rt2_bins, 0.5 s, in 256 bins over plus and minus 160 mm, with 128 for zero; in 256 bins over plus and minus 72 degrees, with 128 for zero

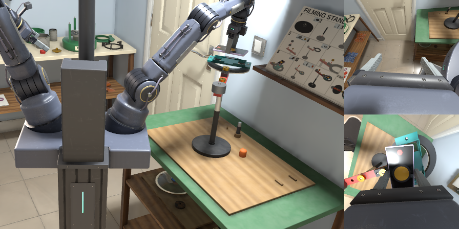R 354 -622 1217, 12 5 -99, 82 -57 7, 69. L 371 204 1194, 46 -61 -64, -87 -45 -20, 110. Base. Camera -1337 -54 1717, 88 -17 -44, -14 -98 10

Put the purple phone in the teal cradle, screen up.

0 167 127 103 135 132 148 118 128 128 128 128 128 128 0 128 128 128
